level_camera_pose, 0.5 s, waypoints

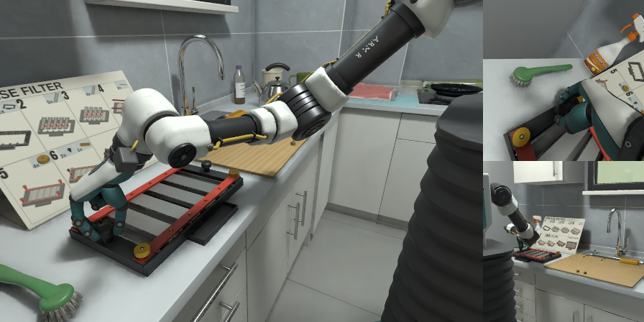R -248 308 383, -1 100 0, -99 -1 -13, 19, tips 15 29 124, 25 63 125, 7 64 126, -10 43 56, -22 42 51. Base. Camera 359, -1 43 91, 100 2 0
R438577346499600500401499487019t500500500i500500500m500500500r500500500l500500500 B500500500

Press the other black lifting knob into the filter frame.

R438581346499600500401499487005t504530488i497485495m499484493r500499500
